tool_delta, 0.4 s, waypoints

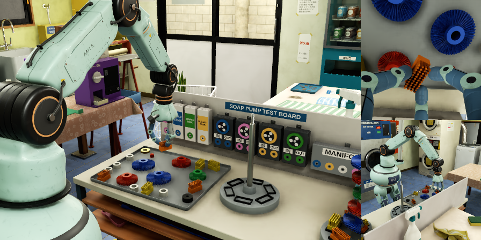R -69 510 1248, -3 100 4, -56 -5 83, 24, tips 0 -22 146, 16 10 145, -16 10 145. Base. Camera 1359, -1 33 95, 100 2 0

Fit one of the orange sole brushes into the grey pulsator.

R527360491501501501485t500504498i498497499m502497499 B500500500
